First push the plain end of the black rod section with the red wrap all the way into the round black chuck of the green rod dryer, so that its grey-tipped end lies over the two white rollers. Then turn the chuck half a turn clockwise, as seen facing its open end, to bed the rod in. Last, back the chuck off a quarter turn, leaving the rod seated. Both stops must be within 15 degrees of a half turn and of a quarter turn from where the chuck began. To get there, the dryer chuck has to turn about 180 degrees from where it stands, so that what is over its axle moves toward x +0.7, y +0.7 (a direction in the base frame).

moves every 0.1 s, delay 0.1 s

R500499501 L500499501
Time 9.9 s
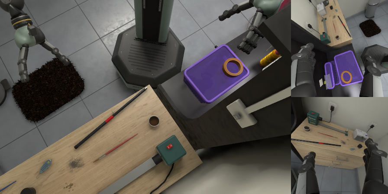C575 R415685323536547420429458443126t500425645i523574647m500574647r477574647e367689440 L569660346442570458474533591126t500576645i523426647m500426647r477426647e646643437

Li500498499r500498499
Li500490495r500490495
Li500486493r500486493
Li500481489r500481489
Li500485491r500485491
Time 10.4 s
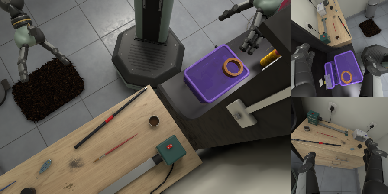C575 R415685323536548420429458443126t500425645i523574647m500574647r477574647e367689440 L569660346442570458474533591126t500576645i523412640m500426647r477412640e646643436

Li500488492r500488492
Li500491493r500491493
Li500494495r500494495
hold
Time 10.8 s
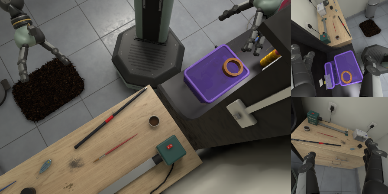C575 R415685323536548420429458443126t500425645i523574647m500574647r477574647e367689440 L569660346442570458474533591126t500576645i523400631m500426647r477400631e646643436

R503503497500498502500t500503500i500496500m500496500r500496500 Lt500496500m500504500
R507509490501495505500t500507500i500493500m500493500r500493500 Lt500493500m500508500
R512518480503491508500t500510500i500491500m500491500r500491500 Lt500490500m500510500
R517528471504486511500t500510500i500490500m500490500r500490500 Lt500489500m500510500
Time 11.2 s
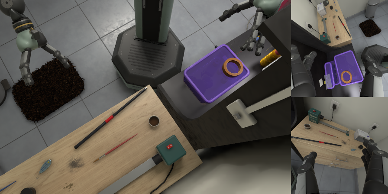C575 R417688320538551423435455439120t500430646i523568647m500568647r477568647e367688437 L569660346442570458474533591121t500570645i523398629m500432647r477398629e646643436

R522534465504481513500t500509500i500490500m500490500r500490500 Lt500491500m500510500
R527538461505476514500t500507499i500489499m500489499r500489499 Lt500492500m500510500
R531538462505473514500t500506499i500489499m500489499r500489499e519490435 Lt500494500m500511500
R533536464505472514500t500506500i500489500m500489500r500489500e517473437 Lt500494499m500511500
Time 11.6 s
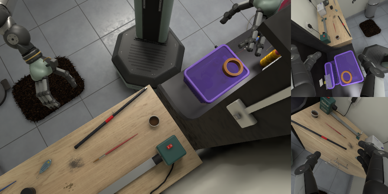C575 R428704304548564441466451420097t500440645i523555647m500555647r477555647e372689414 L569660346442570458474533591097t500560646i523398629m500445647r477398629e646643436

R529533467505473514500t500507499i500490500m500490500r500490500e521464438 Lt500494499m500511500
R526532469506474514500t500508499i500489500m500489500r500489500e531460436 Lt500493499m500511500
R523532472506476516500t500509500i500489500m500489500r500489500e540457437 Lt500492500m500511500
R518531475506478519500t500510500i500488500m500488500r500488500e550454441 Lt500491500m500510500
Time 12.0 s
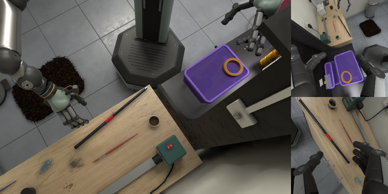C575 R441720289552579469513456411076t500448645i523542646m500542646r477542646e383675385 L569660346442570458474533591077t500553645i523398629m500458647r477398629e646643437

R512528480506480522500t500510500i500488500m500488500r500488500e561456446 Lt500491500m500505500
R508525484506482525500t500510500i500488500m500488500r500488500e573460452 Lt500491500m500504500
R505521489506485525500t500510500i500489500m500489500r500489500e578467462 Lt500491500
R504514495504487524500t500511500i500495500m500495500r500495500e571480474 Lt500491500
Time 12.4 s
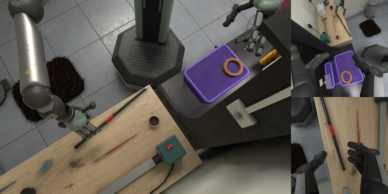C575 R447734280525596492554479419048t500460645i523526647m500526647r477526647e417652358 L569660346442570458474533591058t500542645i523398629m500466647r477398629e646643437

R502508499503490520500t500511500i500495500m500495500r500495500e557490485 Lt500497500i500501501m500508499r500501501e501499498
R502505503502493514500t500512500e539495492 L498499502t500488498i500503503m500521495r500503503
R500503504501496509500t500505500i500499500m500499500r500499500e524499496 Lt500498500i500500499m500499500r500500499e500503497
Rt500508498i500495499m500495499r500495499e510500498 Lt500498500i500499499r500499499
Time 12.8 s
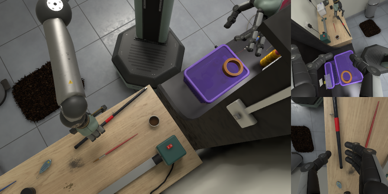C575 R447736280503600497566495425033t500471645i523522646m500522646r477522646e434649354 L569660346442570458474533591038t500533644i523399631m500478645r477399631e646643437

Rt500502500i500499500m500499500r500499500 Le501501498
Rt500504500
Rt500506499i500498500m500498500r500498500
Rt500514496i500493498m500493498r500493498
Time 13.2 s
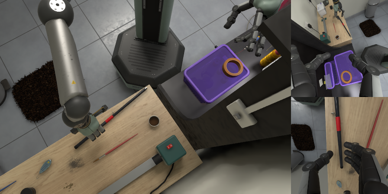C575 R447737280503600497566496425028t500474645i523520646m500520646r477520646e434650354 L569661346442570458474533591049t500534645i523397629m500468647r477397629e646643437

Rt500501500i500502500m500502500r500502500
hold
R499499504t500495502i500505501m500505501r500505501
R499499505
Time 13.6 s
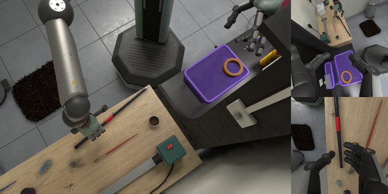C575 R447737280503600497566496425025t500478644i523521646m500521646r477521646e434650354 L569661346442570458474533591049t500534645i523397629m500468647r477397629e646643437

hold
hold
hold
R501507502501500501500e511502498
